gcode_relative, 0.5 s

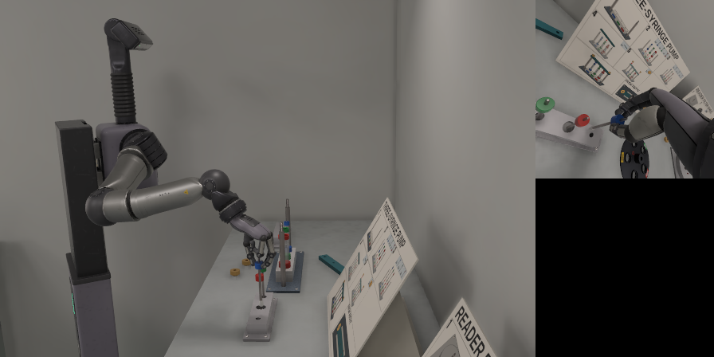R 213 -634 161, 0 0 -100, 66 -75 0, 14, tips 13 24 104, 20 50 105, 6 52 105, -8 35 48. Base. Camera -221 -1709 604, 39 90 -21, 91 -40 -4

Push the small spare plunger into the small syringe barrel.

G91 G1 X79.7 Y68.4 Z51.6 A-0.2 B0.2 C6.4 S0.4
M100 (thumb) 0.6 3.3 -0.2
M100 (index) -0.3 -1.6 -0.1
M100 (middle) -0.8 -1.6 -0.2
M100 (ring) 0.0 0.9 -0.8
